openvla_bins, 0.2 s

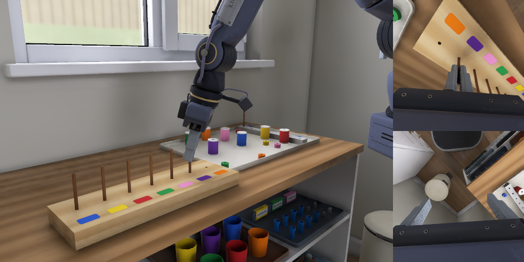R 602 -223 927, 0 97 23, -100 2 -8, 110. L -16 53 710, -25 93 26, -16 22 -96, 5. Base. Camera 289, 0 -97 -23

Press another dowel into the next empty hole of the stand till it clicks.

129 128 128 128 128 128 255 129 135 130 128 128 128 1 128 128 128
